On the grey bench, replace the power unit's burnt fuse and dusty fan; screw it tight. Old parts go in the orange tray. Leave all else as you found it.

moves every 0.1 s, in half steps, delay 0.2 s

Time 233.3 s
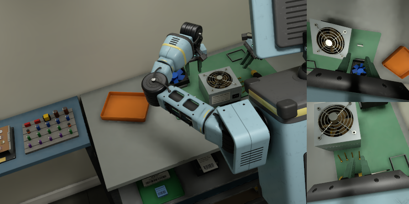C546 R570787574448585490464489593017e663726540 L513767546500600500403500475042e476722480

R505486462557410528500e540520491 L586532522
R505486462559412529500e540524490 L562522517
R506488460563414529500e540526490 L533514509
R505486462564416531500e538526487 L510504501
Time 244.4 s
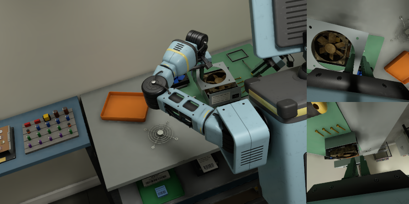C546 R576774544421559480525500403014e691745530 L512775540499600500404499474020e472724475

L404516422500496498500e450504396
L406520424500496498500
L407526426500496500500
L407534426500496500500
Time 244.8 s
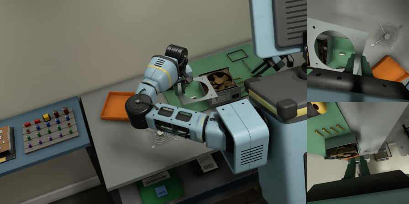C546 R576774544422559480525500403014e691745530 L491777523499600500404499472020e459725453

L411542429500496498500
L411546429500496498500
L415548431500496498500
L420548436500496500500
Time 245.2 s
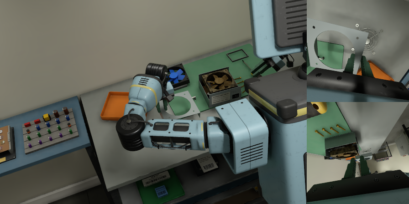C546 R576774544422559480525500403014e691745530 L468787505499600500405500469020e453727427

L433548446
L462550468
L486550488
L498540500
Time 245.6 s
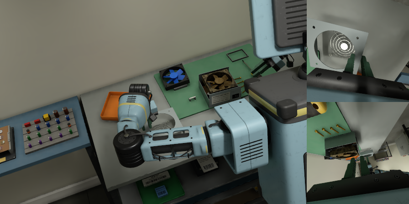C546 R576774544422559480525500403014e691745530 L453796493499600500406499467020e453727418

L502526500
L502516500500498500500
hold
hold
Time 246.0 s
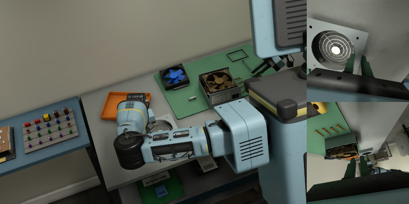C546 R576774544422559480525500403014e691745530 L451804492500600501406500467020e454728417

hold
hold
L502514498500500500510
L502514498500500500506
hold
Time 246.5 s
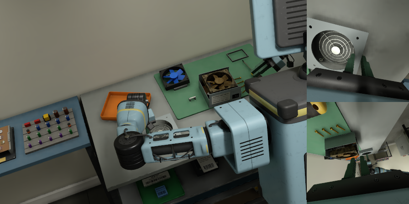C546 R576774544421559480525500403014e691745530 L451804492500600501406500467020e454728418

hold
hold
hold
hold
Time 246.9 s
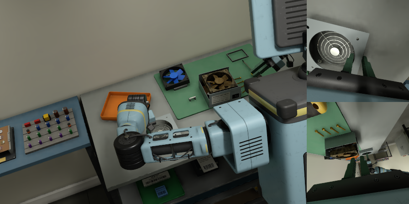C546 R576774544422559480525500403014e691745530 L452806491500600501406500467026e454728418

hold
L503476505
L511454510502500500500
L536452529508500501500
L562464549512502504500e499494524
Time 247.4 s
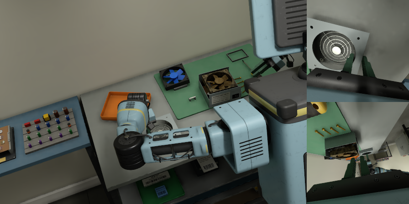C546 R576774544422559480525500403014e691745530 L453801492500600501406500467026e453728417

L580474566516504504500
L587476573518504505500
L589478571518502505500
L591478571518502505489
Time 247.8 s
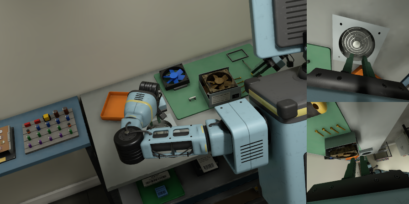C546 R576774544422559480525500403014e691745530 L469794506497599512405501469026e453728425

L589478571518504505500
L589478573517504506500e513504577
L589478571517502506500
L591478571518502505500
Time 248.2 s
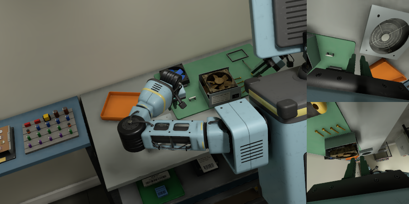C546 R576774544422559480525500403014e691745530 L486790519493597524404501471015e455730436

L589478571518504505500
L589478573518504505500
L587480571517504506500
L585482569517502506500
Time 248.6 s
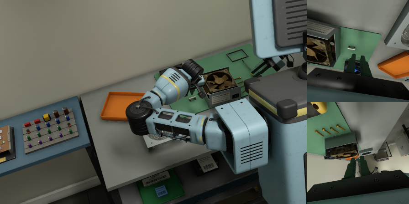C546 R576774544422559480525500403014e691745530 L505785535490593536404500473015e460731454

L573486557514502504500
L553492542510502503500
L525496522e519496525
L507498507e505494507
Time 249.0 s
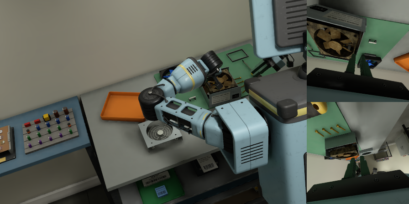C546 R576774544422559480525500403014e691745530 L522782549487588546403499475015e470733471

L500500500502500498500e498498498
hold
hold
hold
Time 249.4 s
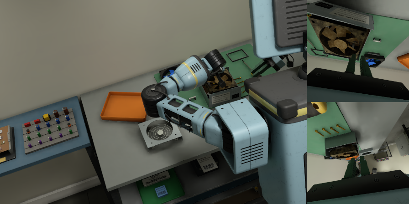C546 R576774544422559480525500403014e691745530 L524782551487587548403500475015e473732475

hold
L498516498
L498530498
L498534498
L500528500
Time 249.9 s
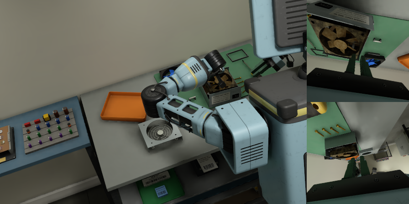C546 R576774544422559480525500403014e691745530 L524783550487587548403500475015e473733474

L500526500
L500524500
L500514500
L500504500
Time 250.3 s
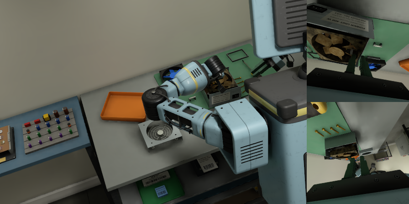C546 R576774544422559480525500403014e691745530 L524789550487587548403500475015e473736474

hold
L500500500500500500485
L500500500
hold
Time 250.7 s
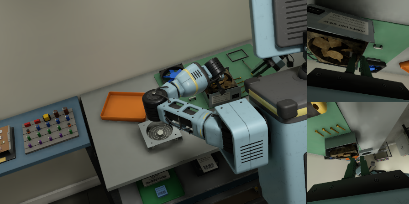C546 R576774544422559480525500403014e691745530 L524791550487587548403500475009e473737474

hold
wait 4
L500472500
L496446499
L479438495498494500500
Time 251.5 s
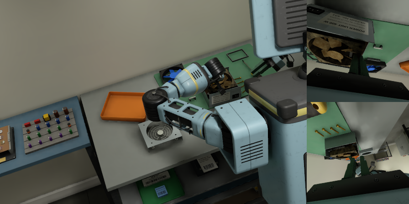C546 R576774544422559480525500403014e691745530 L524791550487587548403500475004e473737474

L453450489498486500500
L415472484496476497500
L386498476495468495500
L372508474495464495500
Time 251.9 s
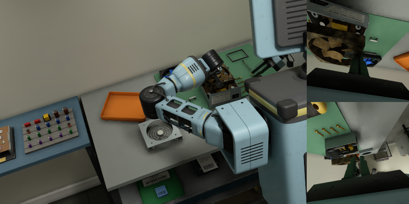C546 R576774544421559480525500403014e691745530 L517779549484587546405500468004e469731469

L372512474496464497500
L376514474496462499500
L374518474498462500500
L376522476498462500500e482496457
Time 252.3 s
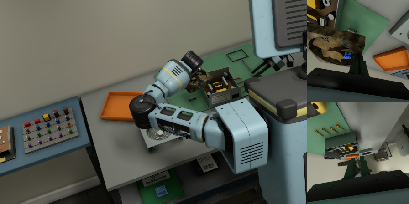C546 R576774544422559480525500403014e691745530 L493780544476589539415501447004e463731459

L374526474498462500500e487496466
L374526476500462502500
L378528477500462502500
L376528476502462502500
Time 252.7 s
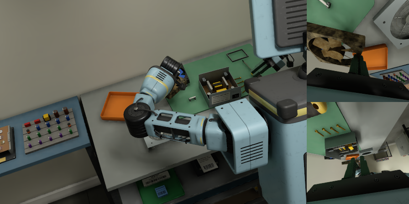C546 R576774544422559480525500403014e691745530 L465785538467590529434500425004e459730450

L376528478503462505500
L376528480503460507500
L381528483503462507500
R500500500 L401524488503468507500
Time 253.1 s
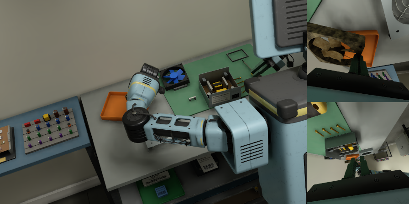C546 R576774544422559480525500403014e691745529 L435792532457589517462499407004e458733448

L426520492503476505500
L462508495502488502500
L490500501502496502500
L500498502
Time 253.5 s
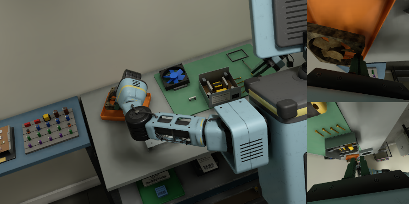C546 R576774544422559480525500403014e691745530 L415797529451587508483500401004e460735451

hold
hold
hold
hold
L496516499500502500500
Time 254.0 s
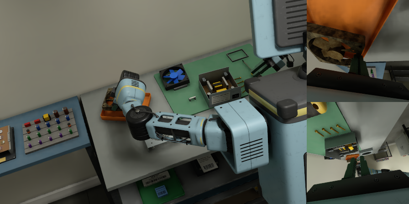C546 R576774544422559480525500403014e691745529 L415797530450586508484500401004e460735452

L490532501
L492540501
L498536502
L502530500
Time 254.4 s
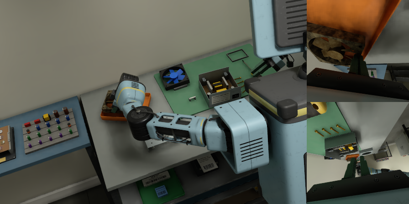C546 R576774544422559480525500403014e691745529 L413802530451586509483500401004e460737452

L500522498
L500512500
hold
hold
